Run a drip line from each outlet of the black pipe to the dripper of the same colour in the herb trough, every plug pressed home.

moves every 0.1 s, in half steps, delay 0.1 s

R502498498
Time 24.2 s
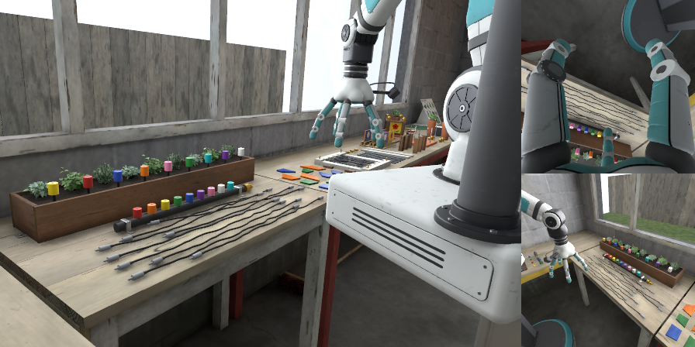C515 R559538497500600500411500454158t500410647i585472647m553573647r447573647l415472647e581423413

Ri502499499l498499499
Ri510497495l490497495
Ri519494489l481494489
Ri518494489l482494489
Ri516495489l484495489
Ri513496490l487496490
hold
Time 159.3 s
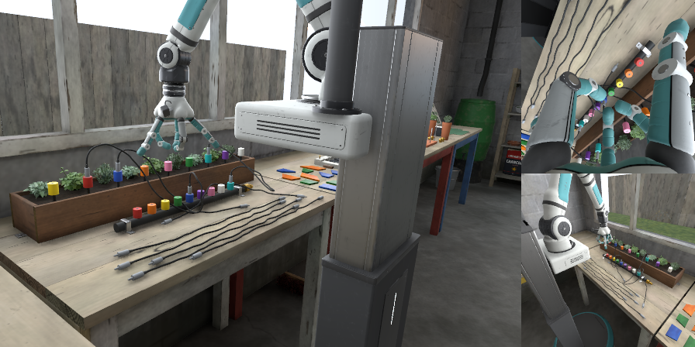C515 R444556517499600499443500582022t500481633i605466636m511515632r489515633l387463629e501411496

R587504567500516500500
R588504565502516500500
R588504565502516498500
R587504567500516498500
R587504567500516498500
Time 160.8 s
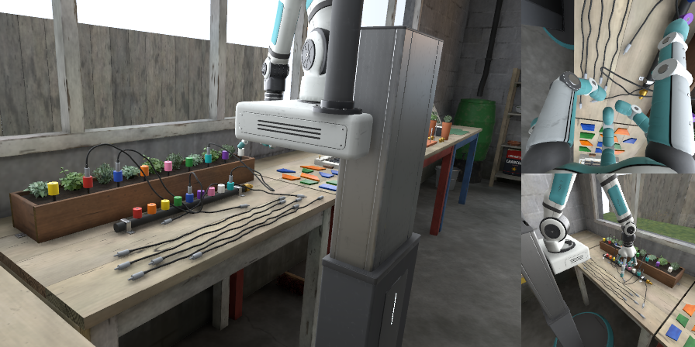C515 R513560570499600499485501599022t500481633i605466636m511515632r489515633l387463629e528410520

R587504567500516498500
R587504569500516498500
R585508566500516498500
R584518564502518498500
R577536557502518498500
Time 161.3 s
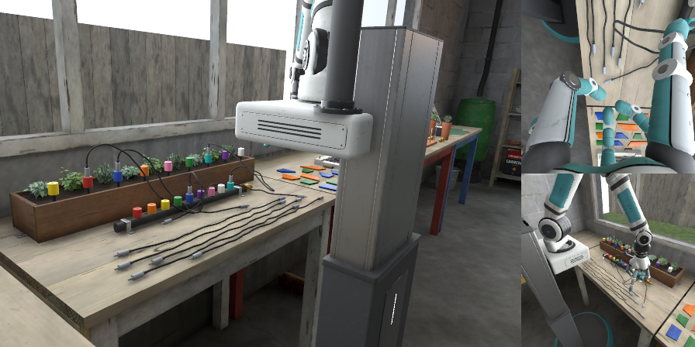C515 R536563588500600499500501600022t500481633i605466636m511515632r489515633l387463629e538415530

R566556549500516500500
R551578534500512500500
R535594521502508498500
R520596512
R513590506
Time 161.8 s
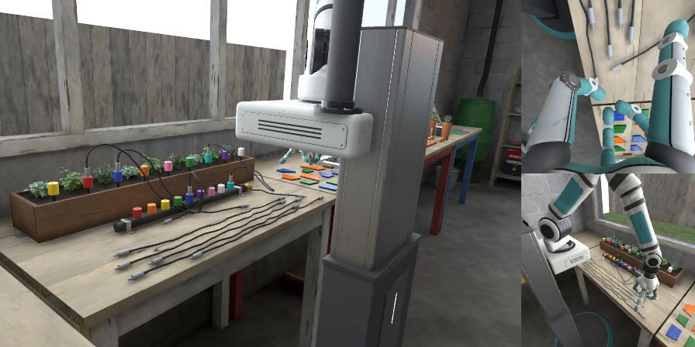C515 R550582598500600499511501599022t500481633i605466636m511515632r489515633l387463629e546429547

R510576502
R508562499
R506544501
R502532498500500500500
R500516498
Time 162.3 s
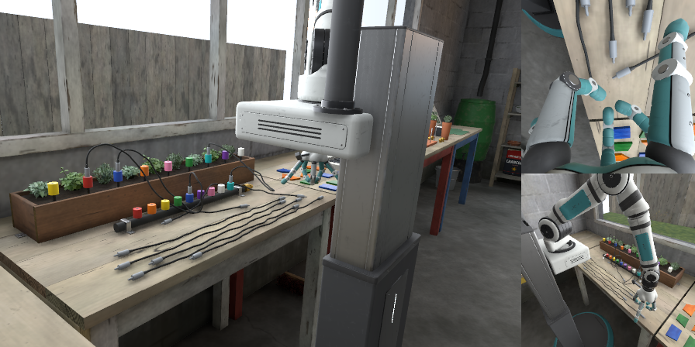C515 R553600599500600500511500599022t500481633i605466636m511515632r489515633l387463629e548443557

hold
hold
R500496498
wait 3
R499498496
hold
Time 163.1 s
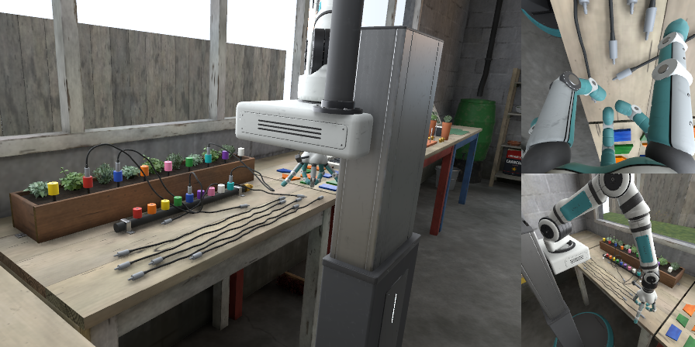C515 R553601599500600500511500599022t500481633i605466636m511515632r489515633l387463629e549445559

hold
hold
R492510497500506500500
R486524497500510500500
R482534497500512500500
R482538499502512500500
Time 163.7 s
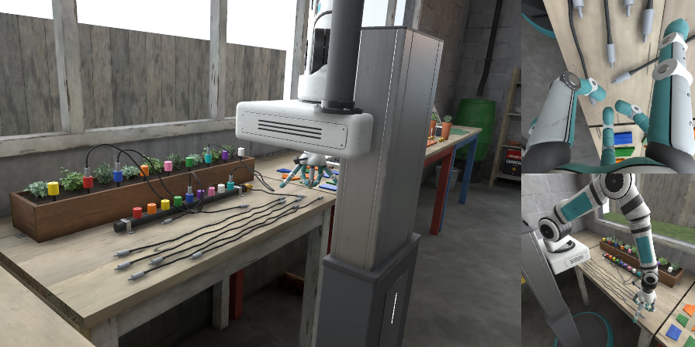C515 R551604599500600499515501599022t500481633i605466636m511515632r489515633l387463629e548447560

R486536497502510500500
R491532496500508500500
R496524497500506500500
R498516500
R490508500
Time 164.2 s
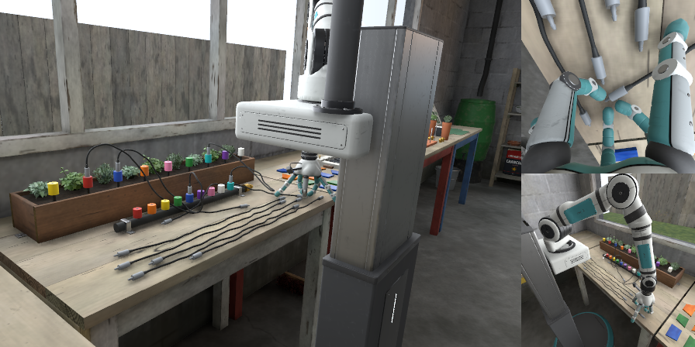C515 R548613599500600500523500597022t500481633i605466636m511515632r489515633l387463629e546455563

R481500503i505498495
R477498504i506498495
R479498504i507498494
R487498502i507498494
R496496497i505499495
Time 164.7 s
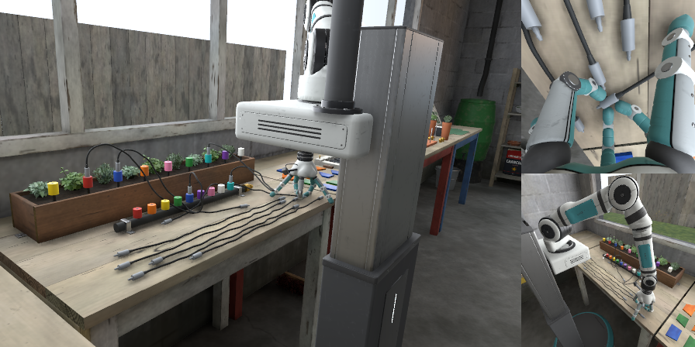C515 R543614600500600500524500597021t500481633i609464633m511515632r489515633l387463629e543456564

Ri502500498
Ri501500499
Ri502499498
hold
Rt500502500i502499498m499499500r501498500
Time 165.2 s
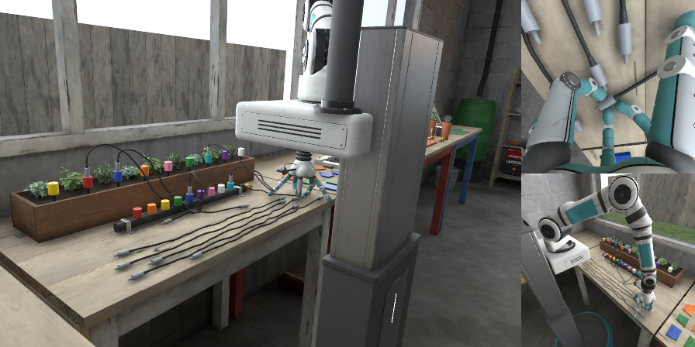C515 R543614600500600500523500597021t500481633i611464631m511515632r489515633l387463629e542456564

Rt500505500m497497500r503496500
hold
R500500498t500505500m497496500r503496500
Rt500505500m497496500r503495500
R500498498t500501499m501500500r500499499
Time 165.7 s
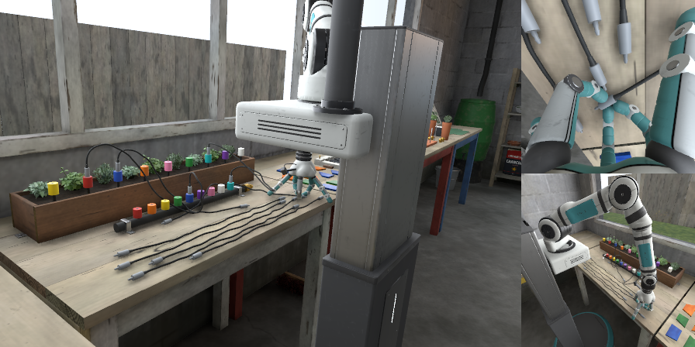C515 R543614600500600500523500597013t500486633i613463629m509512632r491512633l387463629e542456564

Rt500503497i499500501m499498498r502497497l502500502
Rt500507494i496501503m497495495r504495494l505502505
Rt500509493i493502506m495493494r505493494l506502505
Rl506502505
Ri494502505r504493495l506502505
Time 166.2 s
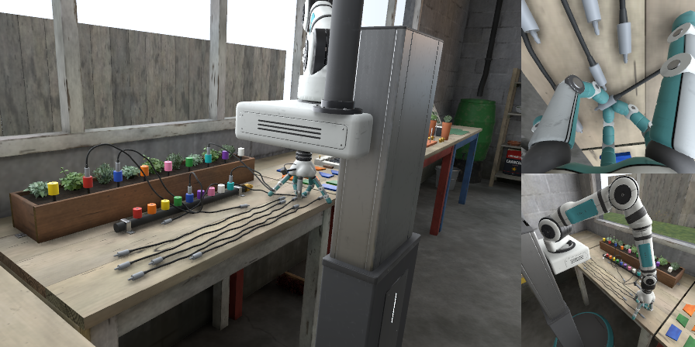C515 R543614600500600500523500597010t500487632i609464633m508511632r493511632l391465632e542456564

Ri494502505l506502505
R500494498i494502505l506502505
R500484500i494502505l506502504
R498470502
R493452507500496500500
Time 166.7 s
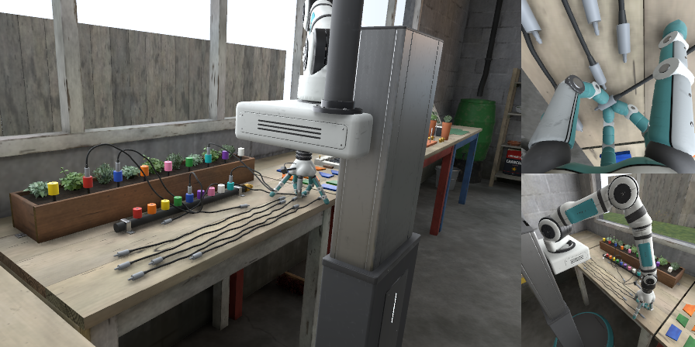C515 R543612600500600500524500597010t500488632i603466638m508511632r493511632l399467639e542455564

R487438514500492500500r503493495l504501502
R482424523500480500500l505502503
R477416528500470500500
R473412536500464500500l505502503
R470416541500464500500
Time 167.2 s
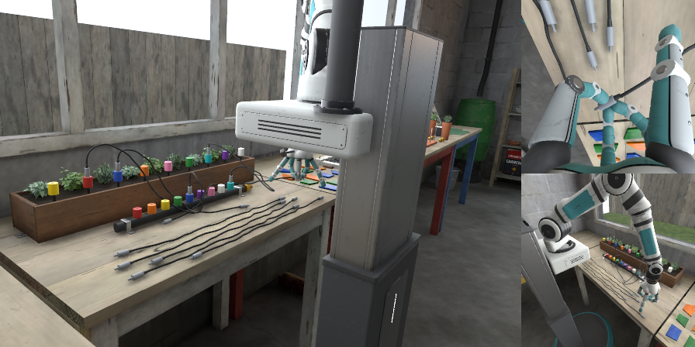C515 R539596605500600500510500599010t500488632i600467640m507511632r493511632l405469643e540443558

R462422550500464500500
R457432555500462500500
R452444562500462500500
R445456565500464500500
R435466565500464500500
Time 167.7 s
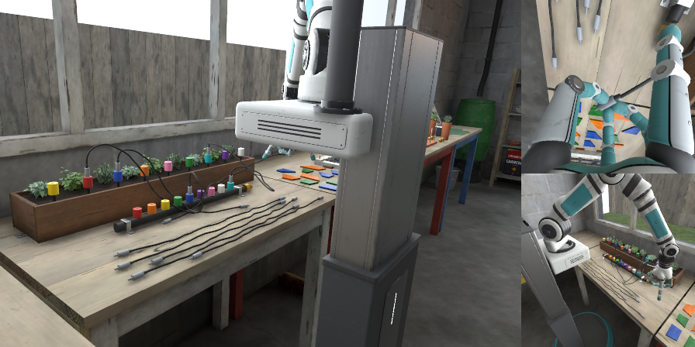C515 R528576620500600500476500597010t500488632i600467640m507511632r493511632l408471645e534437553

R430476560500464500500
R424484557500464500500
R421490555502464502500
R419494554502464502500
R422496551502464500500
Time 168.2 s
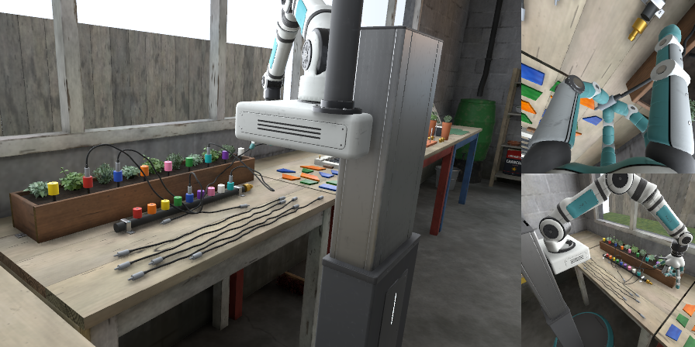C515 R509571636500600500445500583010t500488632i600467640m507511632r493511632l409471645e525446558

R427500546500464500500
R434504541500464500500
R447514533502476500500m497493495
R461520523502488502500
R479524513
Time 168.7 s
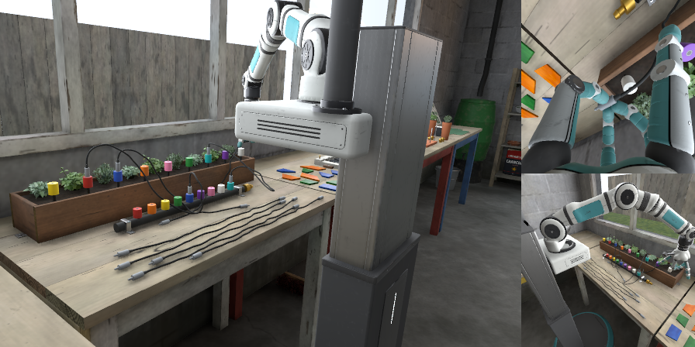C515 R490572649501600499422501563010t500488632i600467640m507511632r493511632l409471645e516462563

R491522504502498500500
R498514500
hold
hold
hold
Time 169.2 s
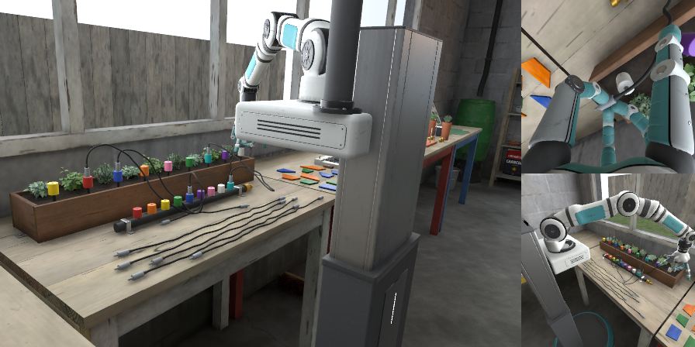C515 R487577651500600500421500561010t500488632i600467640m507511632r493511632l409471645e515468564

R501504496
R501514496t500507495m498494496r502494497
R501518496
R499516496t500506496
R499516494m499495498r502494496
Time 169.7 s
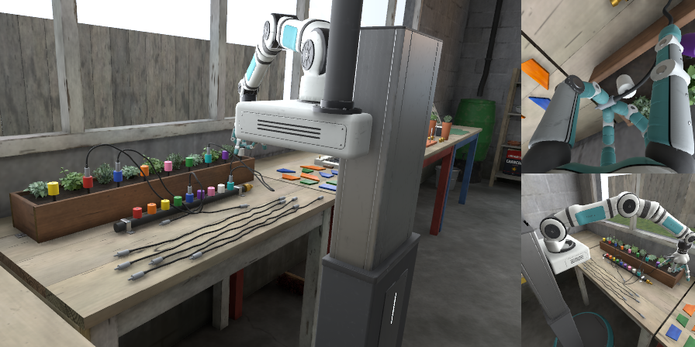C515 R487579651500600500421500561010t500487632i600467640m507510631r492511633l409471645e515469564

R497514491
R495510493
R495506493
R497498495m501496499r500493495
R498486498498502502500
